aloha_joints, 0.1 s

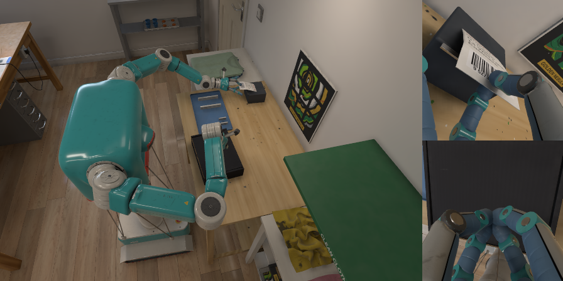R joints 78 41 -65 111 -105 73 33, 444 -29 194, 24 36 -90, -55 -72 -43, 1, tips 0 -7 123, 7 0 124, 0 7 123, -8 0 123. L joints 50 66 -79 69 -75 -26 -12, 666 475 105, 98 -12 -15, 15 1 99, 0, tips 0 5 122, 85 0 118, 0 -4 122, -84 0 118. Torso joints 452. Base. Camera 296 -665 1058, 10 61 -78, 99 -16 0
[0.866, 1.144, -1.377, 1.210, -1.307, -0.462, -0.201, 0.00, 0.000, 0.005, 0.122, 0.085, 0.000, 0.118, 0.000, -0.004, 0.122, -0.084, 0.000, 0.118, 1.366, 0.712, -1.133, 1.939, -1.837, 1.278, 0.575, 0.01, 0.000, -0.007, 0.123, 0.007, 0.000, 0.124, 0.000, 0.007, 0.123, -0.008, 0.000, 0.123, 0.452, 0.000, 0.000, 0.000]

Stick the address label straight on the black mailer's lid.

[0.863, 1.177, -1.370, 1.265, -1.262, -0.462, -0.248, 0.00, 0.000, -0.004, 0.117, 0.085, 0.000, 0.118, 0.000, 0.009, 0.113, -0.085, 0.000, 0.118, 1.365, 0.712, -1.133, 1.938, -1.837, 1.277, 0.574, 0.00, 0.000, -0.004, 0.121, 0.002, 0.000, 0.121, 0.000, 0.002, 0.120, -0.003, 0.000, 0.120, 0.452, 0.000, 0.000, 0.000]
